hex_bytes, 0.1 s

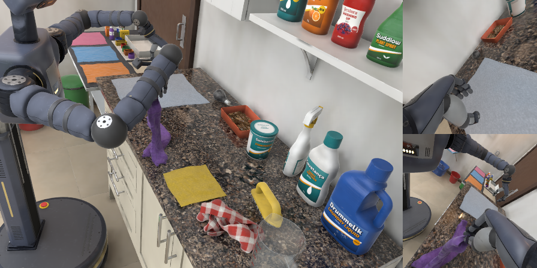R -103 578 1063, 1 100 0, -41 0 91, 0, tips 14 40 124, 21 50 125, 4 49 126, -13 47 122, -28 49 109. L -126 642 1541, 0 100 0, -100 0 -6, 45, tips 15 -17 124, 21 -76 125, 4 -77 125, -13 -77 122, -28 -78 109. Base. Camera 1509, 7 56 82, 99 -12 0

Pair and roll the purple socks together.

8038017F6800800800FFF800800800800800800800800800800800800800800800800800800800800800897800800800800800800800800800800800800800800800800800800
